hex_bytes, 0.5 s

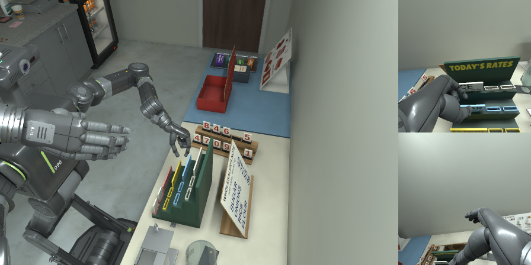R -200 376 411, 40 60 70, 88 -3 -48, 96, tips 15 -12 123, 21 106 124, 4 106 125, -13 107 122, -28 104 102. L -83 860 758, 4 87 -49, -100 1 -7, 8, tips 15 -30 124, 15 -63 126, 6 -43 74, -10 -40 66, -22 -39 59. Base. Camera 1106, -1 70 72, 100 1 0

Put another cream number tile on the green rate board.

8037FC8028008008000008008008008008008008008008008008008008008008006113A05909178A4411E9B800800800800800800800800800800800800800800800800800800
